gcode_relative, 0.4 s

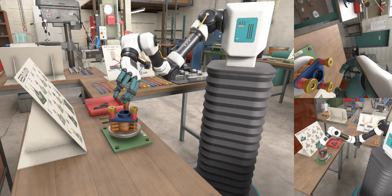R 606 -375 165, 52 -33 -78, 53 85 0, 38, tips 15 20 124, 24 74 125, 6 74 125, -10 40 66, -21 39 60. Base. Camera 1135 -44 373, -87 -38 -33, -40 92 1

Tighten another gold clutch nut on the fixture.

G91 G1 X-5.6 Y13.5 Z-2.5 A0.1 B0.2 C16.5 S38.8
